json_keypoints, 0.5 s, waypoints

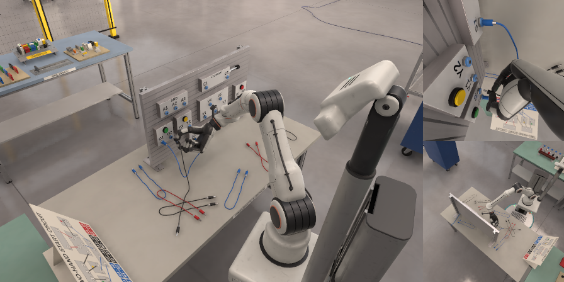R 695 -224 185, 72 70 4, -8 14 -99, 0, tips 25 52 155, 26 79 157, 10 64 89, -14 61 79, -32 59 72. Base. Camera -31 654 1093, 40 -67 -63, -85 -52 1
{"arm": {"points": [608.7, -307.6, 180.3, 695.6, -225.5, 194.7, 694.0, -222.7, 175.0], "thumb": [25.4, 52.0, 154.7], "index": [25.9, 79.0, 157.1], "middle": [9.5, 64.0, 88.6], "ring": [-14.4, 61.4, 79.4], "little": [-31.7, 59.2, 71.8]}, "base": [0.0, 0.0, 0.000]}

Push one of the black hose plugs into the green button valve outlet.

{"arm": {"points": [608.8, -306.5, 180.2, 695.7, -224.4, 194.6, 694.1, -221.7, 174.8], "thumb": [25.8, 57.3, 151.8], "index": [26.2, 74.9, 154.9], "middle": [9.5, 63.4, 89.4], "ring": [-14.7, 61.6, 79.3], "little": [-31.1, 59.2, 71.5]}, "base": [0.1, 0.0, 0.000]}
